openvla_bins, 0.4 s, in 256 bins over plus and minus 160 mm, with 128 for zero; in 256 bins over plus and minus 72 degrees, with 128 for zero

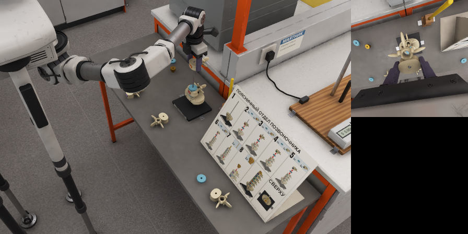R 77 -217 1410, 4 64 77, 53 64 -56, 50. Base. Camera 1171, 1 -66 -75

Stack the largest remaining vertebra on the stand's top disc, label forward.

128 137 137 143 146 112 113 128 128 128
